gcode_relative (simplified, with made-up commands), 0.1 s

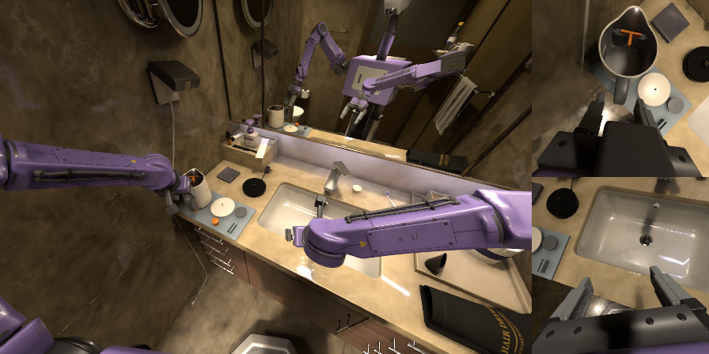R 425 -75 972, 54 6 -84, 10 -99 0, 94. L 524 358 981, 40 10 -91, 25 -97 0, 50. Base. Head 7 43. Camera 132 10 1473, 73 9 -68, 12 -99 0

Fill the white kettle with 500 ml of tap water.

G4 P0
